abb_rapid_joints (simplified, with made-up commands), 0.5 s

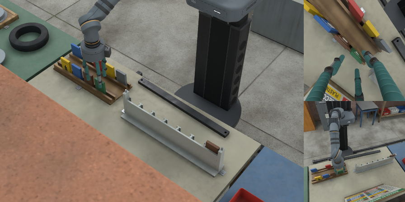R joints 20 -10 66 58 -18 65 -118, 689 -143 906, 0 0 -100, -100 0 0, 68. Torso joints 843. Base. Camera 1604 968 2254, -52 -45 -73, -64 76 -2
MoveAbsJ [20.0,-9.6,66.3,58.0,-18.0,65.1,-117.9], v10, fine, tool0;
g_MoveTo 67.6;
Set_torso [842.9];
Set_base [0.0,0.0,0.0];

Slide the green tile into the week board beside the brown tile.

MoveAbsJ [20.1,-9.8,68.7,59.1,-16.7,61.1,-116.8], v60, fine, tool0;
g_MoveTo 17.1;
Set_base [0.0,0.2,0.0];
